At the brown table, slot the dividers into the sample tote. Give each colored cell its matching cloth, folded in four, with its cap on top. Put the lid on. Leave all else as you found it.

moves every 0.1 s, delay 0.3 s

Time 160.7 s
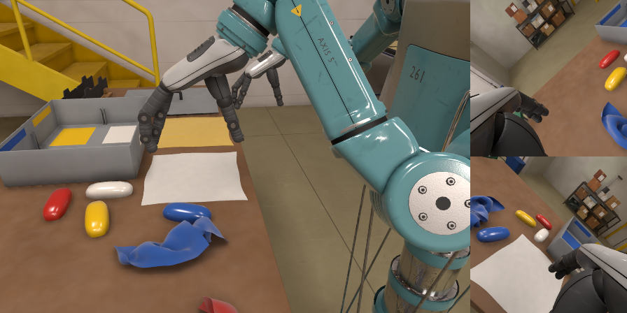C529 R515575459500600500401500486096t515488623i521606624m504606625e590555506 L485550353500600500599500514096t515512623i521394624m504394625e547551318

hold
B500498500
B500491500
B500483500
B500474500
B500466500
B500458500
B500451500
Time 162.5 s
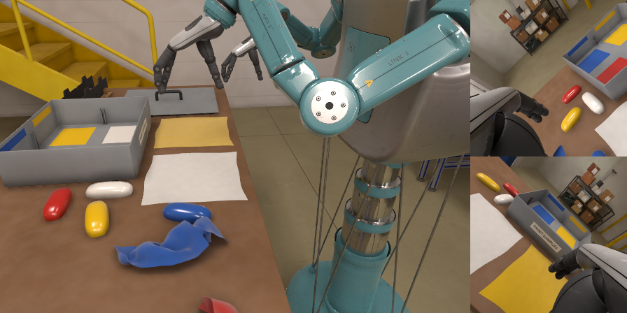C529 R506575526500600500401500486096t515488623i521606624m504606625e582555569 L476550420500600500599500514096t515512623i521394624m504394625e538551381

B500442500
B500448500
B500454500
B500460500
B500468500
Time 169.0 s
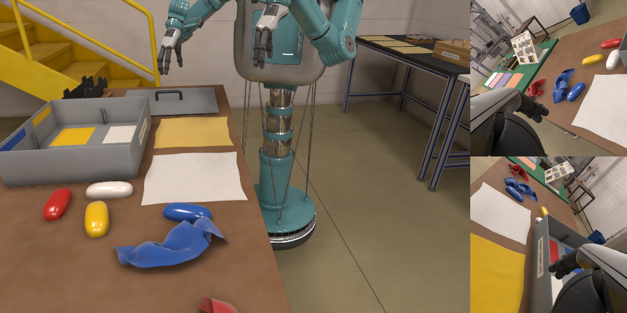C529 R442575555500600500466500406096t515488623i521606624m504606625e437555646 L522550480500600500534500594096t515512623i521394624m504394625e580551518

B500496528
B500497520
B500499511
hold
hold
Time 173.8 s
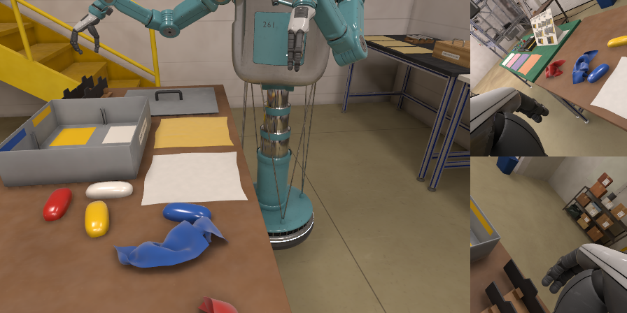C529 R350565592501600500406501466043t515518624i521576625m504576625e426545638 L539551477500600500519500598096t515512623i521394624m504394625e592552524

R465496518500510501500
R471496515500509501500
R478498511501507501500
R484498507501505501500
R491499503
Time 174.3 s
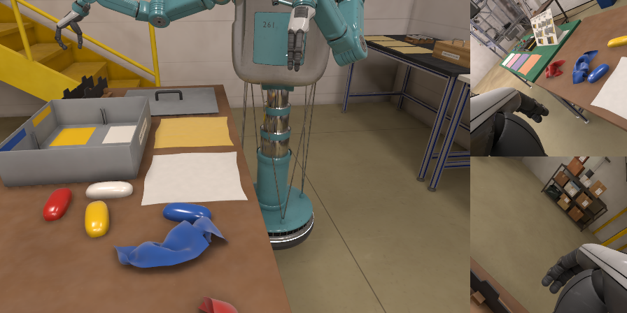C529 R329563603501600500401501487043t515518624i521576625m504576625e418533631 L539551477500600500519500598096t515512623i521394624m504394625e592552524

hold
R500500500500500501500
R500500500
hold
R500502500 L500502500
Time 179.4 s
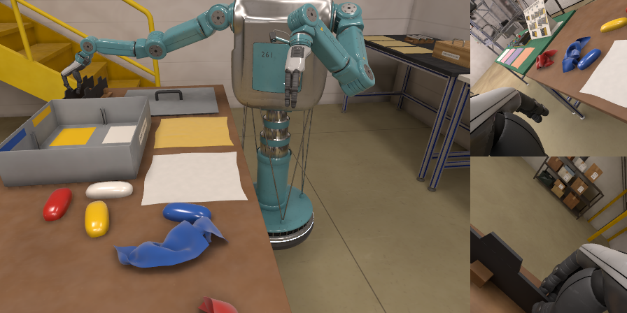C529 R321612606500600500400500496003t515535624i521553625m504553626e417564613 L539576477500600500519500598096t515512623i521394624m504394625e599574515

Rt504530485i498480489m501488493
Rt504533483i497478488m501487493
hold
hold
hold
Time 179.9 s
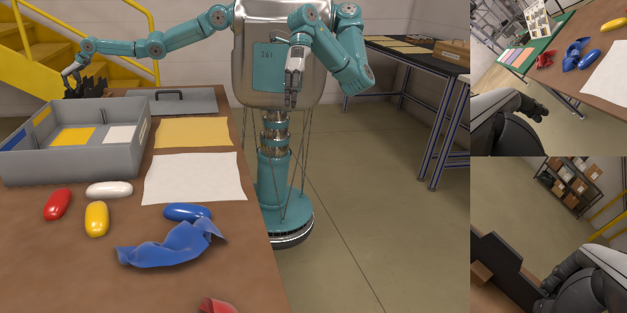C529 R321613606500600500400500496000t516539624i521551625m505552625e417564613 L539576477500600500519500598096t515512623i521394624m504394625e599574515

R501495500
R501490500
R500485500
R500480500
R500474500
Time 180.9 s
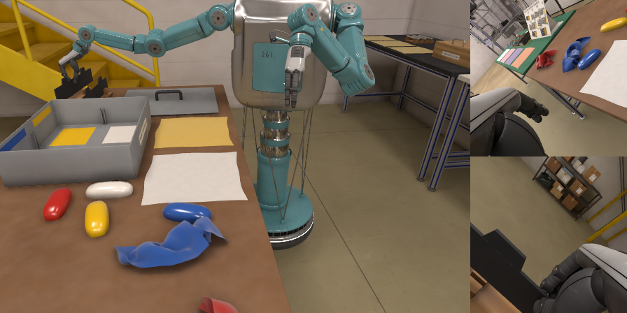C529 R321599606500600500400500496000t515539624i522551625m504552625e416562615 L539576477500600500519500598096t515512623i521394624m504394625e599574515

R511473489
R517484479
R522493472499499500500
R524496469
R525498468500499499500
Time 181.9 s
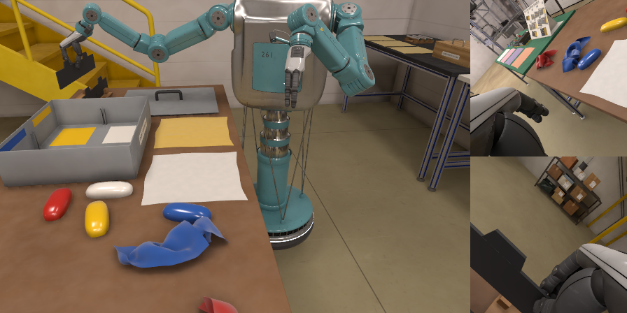C529 R337580587499600500400499494000t515539624i522551625m504552625e418568614 L539576477500600500519500598096t515512623i521394624m504394625e599574515

R525499467e502504495
R525498467499499500500
R525497467
R525498467500499499500
R523498467500499499500
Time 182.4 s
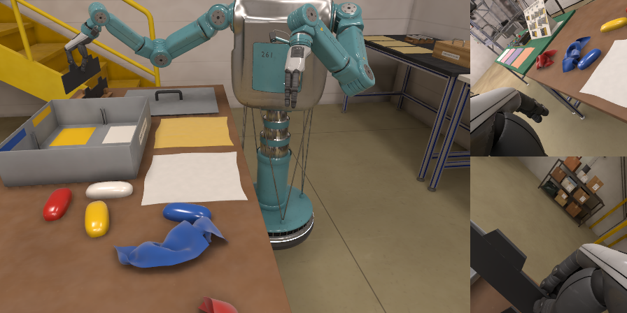C529 R350579570500600500400500493000t515539624i522551625m504552625e420572610 L539576477500600500519500598096t515512623i521394624m504394625e599574515

R521498466
R517499464500499500500
R514500462
R512500461
R512500461499499500500
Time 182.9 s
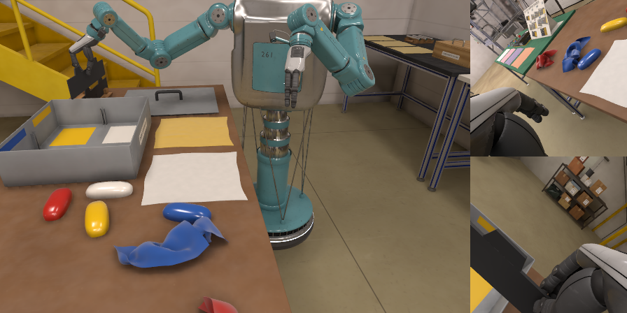C529 R362578552500600500400500492000t515539624i522551625m504552625e420572604 L539576478500600500519500598096t515512623i521394624m504394625e599574515

R512500461
R512500461
R512501460
R512501460500499500500
R512501461
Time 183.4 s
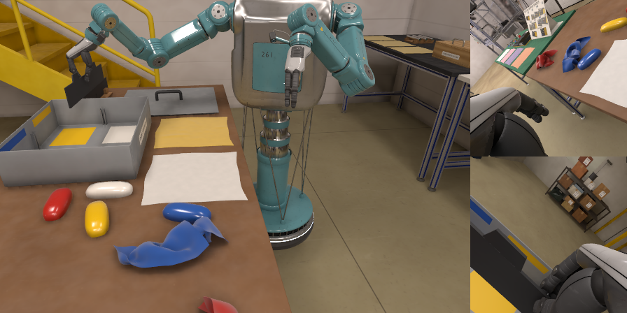C529 R368578531500600500400500491000t515539624i522551625m504552625e419569592 L539576478500600500519500598096t515512623i521394624m504394625e599574515

R512500461
R512500461499499500500t505532484i497478488m501487492
R511500461
R510502465
R509503470
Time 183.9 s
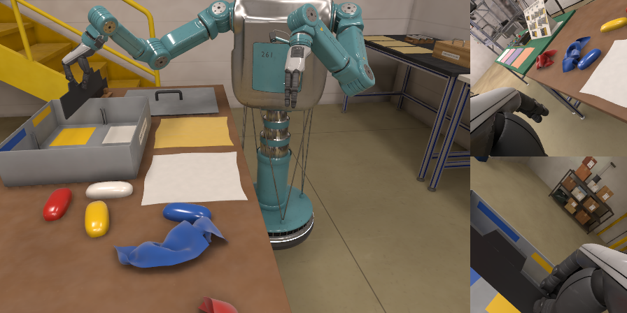C529 R374579510500600500401500490000t515539624i522551625m504552625e423566574 L539576477500600500519500598096t515512623i521394624m504394625e599574515

R507506476
R504507481
R502507486
R502505491
R502503495
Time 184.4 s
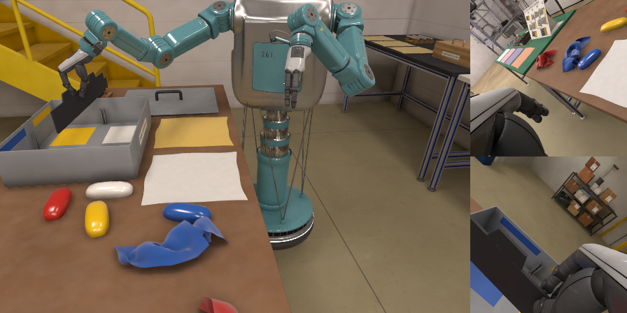C529 R378581494500600500401500489000t515538624i521551625m502550624e429561560 L539576477500600500519500598096t515512623i521394624m504394625e599574515

hold
hold
hold
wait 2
R499500500501499500500
R499501500
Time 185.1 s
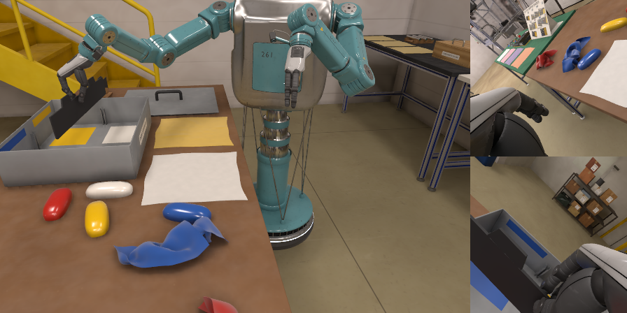C529 R379583491500600499401500489000t515538624i521551625m502550624e432560557 L539576477500600500519500598096t515512623i521394624m504394625e599574515

R499502500500498501500
R499502500500497501500
R499503500500496501500t504532483i498477487
R499504500500496501500
R499505500501497501500
R499505500501498501500
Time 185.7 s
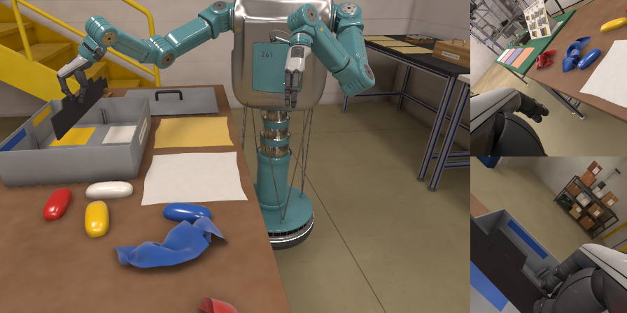C529 R378584491499600500401499486000t515538624i521551625m502550624e431561557 L539576477500600500519500598096t515512623i521394624m504394625e599574515

R500505500500498501500
R500505500
R500505500t503532484m503487493
R500506500
R500506500m502488493
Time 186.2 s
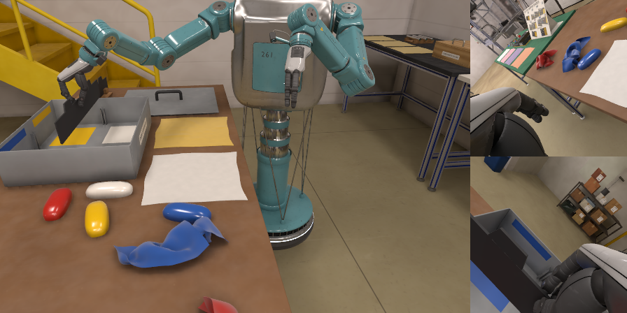C529 R378586491497600500402497481000t515539624i521551625m502551624e431563559 L539576477500600500519500598096t515512623i521394624m504394625e599574515

R500506500m498490494
R500506500
R501505500m501488493
R501505500
R500505500m503487492
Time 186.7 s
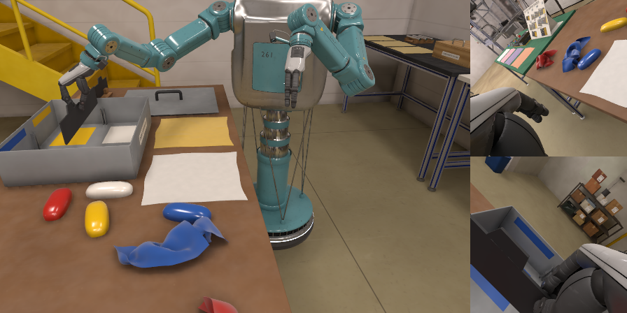C529 R378589491497600500402497481000t515539624i521551625m504551625e431564560 L539576477500600500519500598096t515512623i521394624m504394625e599574515

R500506500
R500506500
R500506500m501488494
R500506500
R500506499
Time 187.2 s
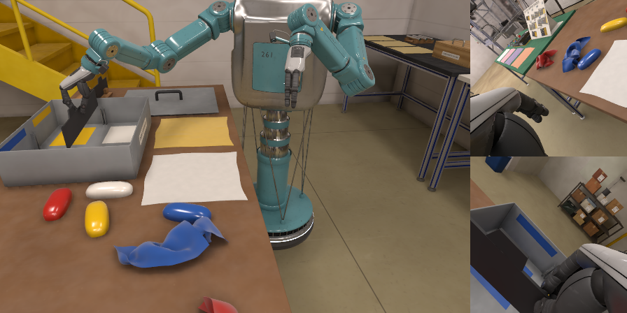C529 R378592491497600500402497481000t514539624i521551625m504551625e431566560 L539576477500600500519500598096t515512623i521394624m504394625e599574515

R501505499m497490495
R501504499
R501504499
Rt505532484i498478488m498488493
hold
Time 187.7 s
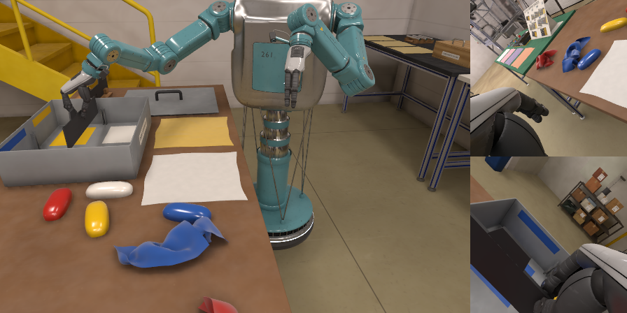C529 R378596491497600500402497481000t515538624i521551625m508551625e432567561 L539576478500600500519500598096t515512623i521394624m504394625e599574515

hold
hold
R500499498501500500500
hold
R501499498501500501500
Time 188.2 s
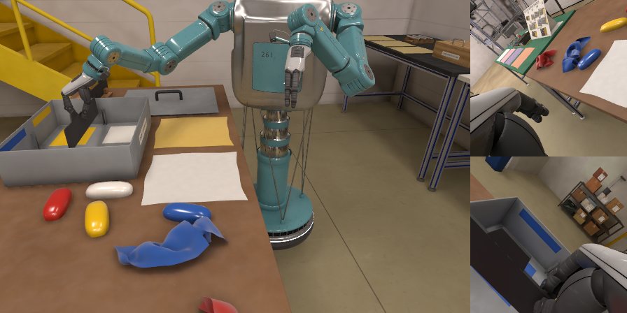C529 R378597491497600500402497481000t515539624i521551625m507552625e432567561 L539576478500600500519500598096t515512623i521394624m504394625e599574515

R501499498502500501500
R501498498502500501500
R501498498503501501500
R502498498503501501500t506532484
R501498497503500501500
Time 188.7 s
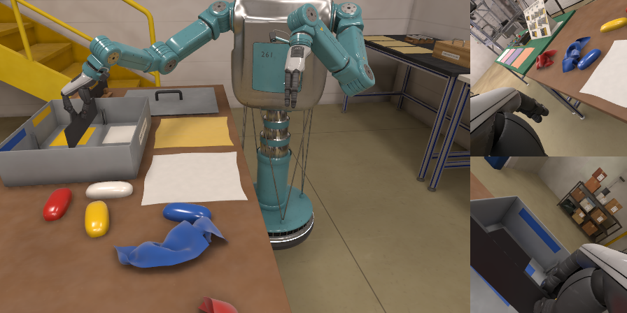C529 R378596491496600503402497481000t515539624i521551625m507552625e432567560 L539576478500600500519500598096t515512623i521394624m504394625e599574515

R501498497503500501500
R502499497502501501500
R502500498502502502500
R501500499501502502500
R500500499501503501500t507532484m498487492
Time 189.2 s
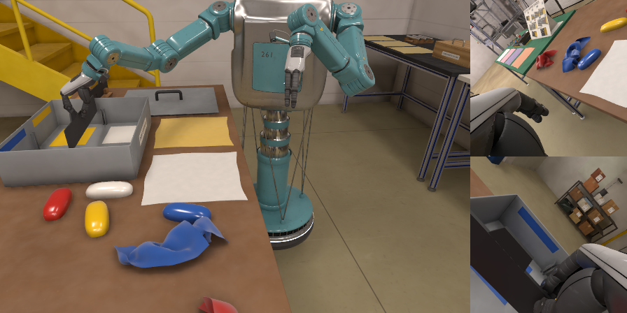C529 R378596491495600508402496482000t515538624i521551625m507552625e433565557 L539576478500600500519500598096t515512623i521394624m504394625e599574515

R500500499501503501500
R500500500501503501500
R500501500501502501500
hold
R500500500500501501500
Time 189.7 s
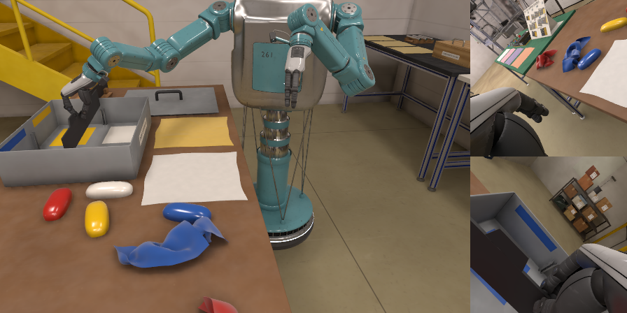C529 R378596490493599510401494487000t515538624i521551625m505551625e435564555 L539576477500600500519500598096t515512623i521394624m504394625e599574515

hold
hold
hold
R500500500
R500502501
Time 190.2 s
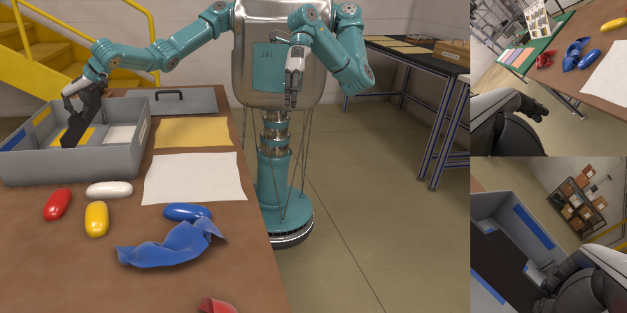C529 R378596490492599510401493489000t515538624i521551625m505551625e435563555 L539576477500600500519500598096t515512623i521394624m504394625e599574515

R500503501500501500500
R500504501499501500500
R500505500
R499506501499500500500
R500506501
R500506500
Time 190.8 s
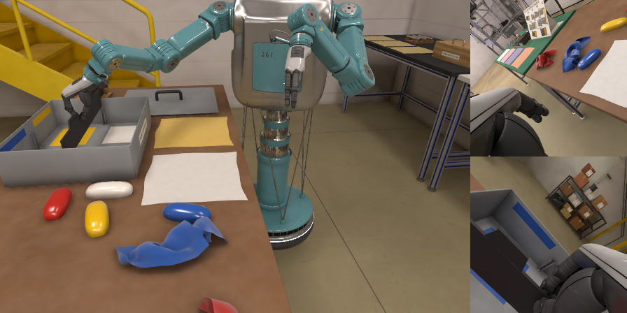C529 R378598490492599510401493490000t515538624i521551625m505551625e435564555 L539576477500600500519500598096t515512623i521394624m504394625e599574515

R500506500
R500506501
R500506501
R500505501
R500506501
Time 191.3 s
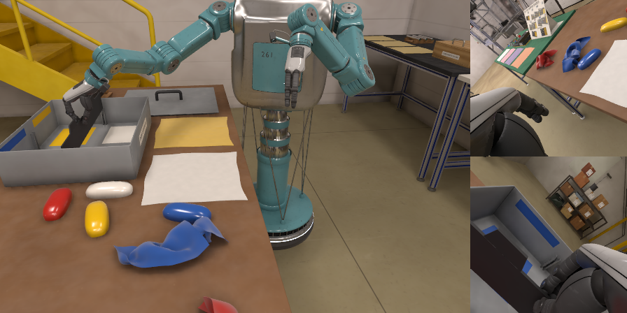C529 R378601490492599509401493490000t515538624i521551625m505551625e436566556 L539576477500600500519500598096t515512623i521394624m504394625e599574515

R500507501
R500508501
R499506501t508532483
R499506501
R500506501
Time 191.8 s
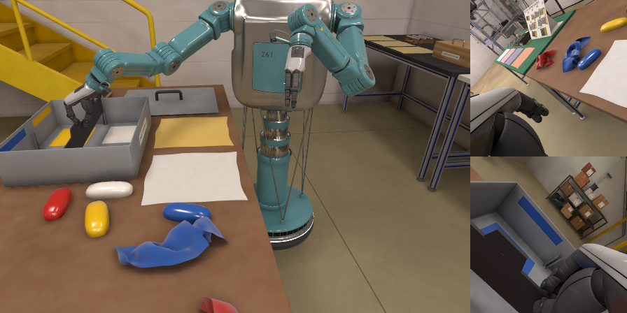C529 R378604490492599509401493490000t515538624i521551625m505551625e436567556 L539576477500600500519500598096t515512623i521394624m504394625e599574515

R500506501
R500506501
R500506501
R500507501
R500507501
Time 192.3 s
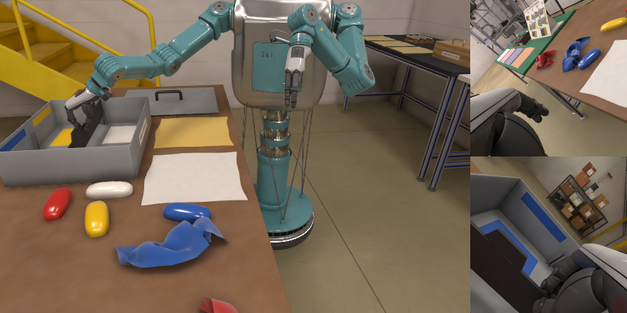C529 R378607490492599509401493490000t516538624i521551625m505551625e436567556 L539576477500600500519500598096t515512623i521394624m504394625e599574515

R500507501
R500506501
R500506501
R500507501
R500507501
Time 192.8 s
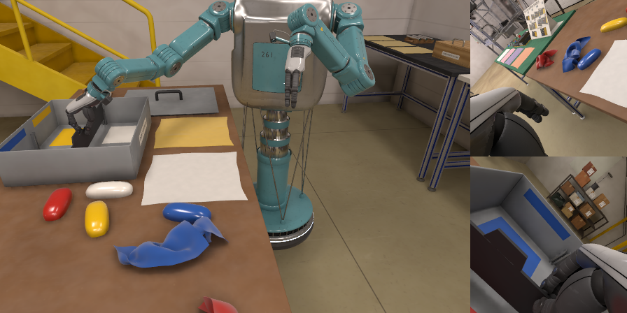C529 R378610490492599509401493490000t516538624i521551625m505551625e437568556 L539576477500600500519500598096t515512623i521394624m504394625e599574515

R500506501
R500505501
R500504501499500500500
R500503500
hold
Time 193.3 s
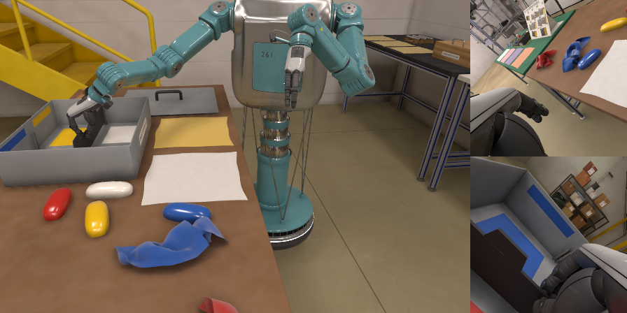C529 R378613491492599509401493490000t516538624i521551625m505551625e438569556 L539576477500600500519500598096t515512623i521394624m504394625e599574515

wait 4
R500501500
R500502500
R500503500
hold
R500500500
hold
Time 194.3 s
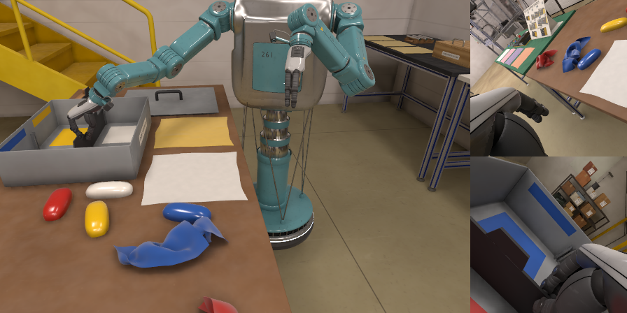C529 R378615491492599508401493490000t516538624i521551625m505551625e438570556 L539576478500600500519500598096t515512623i521394624m504394625e599574515

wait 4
Rt505526488i498483491m500490494
Rt502510496i499493497m500496498
Rt500499500i500501500m500501500
Rt500499500i500501500
Rt500499500i500502500m500502500
Rt501499500i500502500m500502500
Rt500496500i500506500m500506500
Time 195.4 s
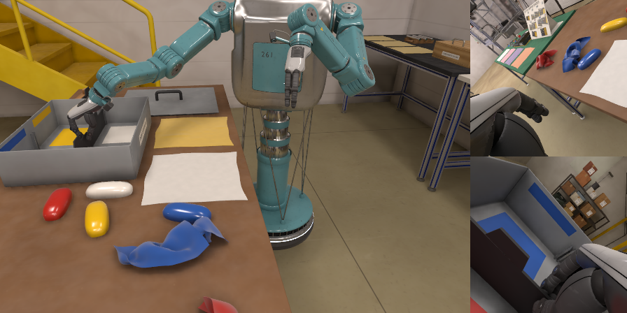C529 R378615491492599508401493490000t516537624i521552625m505552625e438570556 L539576477500600500519500598096t515512623i521394624m504394625e599574515

Rt500489500i500512500m500512500
Rt500488500i500514500m499514500
Rt500492500i500511500
hold
hold
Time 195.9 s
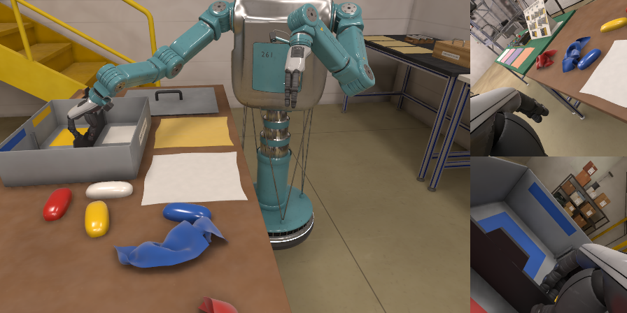C529 R378615491492599508401493490018t515529624i521561625m505562625e438570556 L539576477500600500519500598096t515512623i521394624m504394625e599574515

Rm500501500
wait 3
R500494500
R500487500
R500479500
R500472501
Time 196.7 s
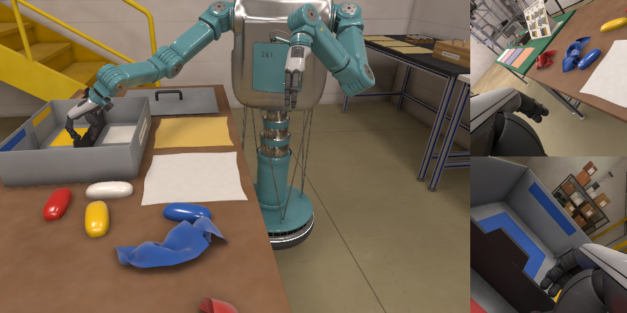C529 R378615491492599508401493490031t516524624i521570625m504570625e438570556 L539576477500600500519500598096t515512623i521394624m504394625e599574515

R499465504499500498500
R497460509498500497500
R495460516496500496500
R494464522495500495500
R492473529496500495500
